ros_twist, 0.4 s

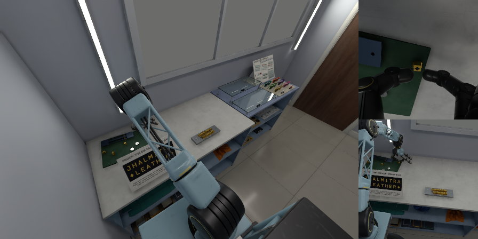R 869 7 849, 0 0 -100, 8 -100 0, 15, tips 0 -20 158, 30 125 157, 0 18 160, -30 125 157. Base. Camera 11 161 1731, 62 -37 -69, -52 -86 0

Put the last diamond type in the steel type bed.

twist: {linear: {x: -0.002, y: -0.001, z: -0.038}, angular: {x: 0.00, y: 0.00, z: 0.00}}
gripper: {position: 0.015}
thumb: {thumb_x: 0.000, thumb_y: 0.000, thumb_z: 0.000}
index: {index_x: 0.000, index_y: 0.000, index_z: 0.000}
middle: {middle_x: 0.000, middle_y: 0.000, middle_z: 0.000}
ring: {ring_x: 0.000, ring_y: 0.000, ring_z: 0.000}
cmd_vel: {linear: {x: 0.000, y: 0.000}, angular: {z: 0.000}}
